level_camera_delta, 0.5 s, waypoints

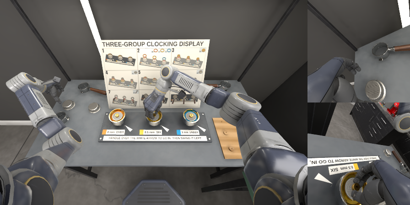R 2 593 364, 0 100 0, -71 0 -70, 14, tips 15 31 125, 23 61 125, 6 59 126, -10 40 66, -22 39 60. L -533 568 474, 0 100 0, 34 0 -94, 75, tips 15 -2 124, 24 -92 125, 6 -92 125, -10 -40 66, -21 -40 59. Base. Head 0 53. Camera 659, 0 80 60, 100 0 0

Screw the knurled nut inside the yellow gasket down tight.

R500501500500542499486t501511497i500495498m500495497r500500497l501500497 L500500500500499500499t500500500i500500500m500500500l500500500 B500500500
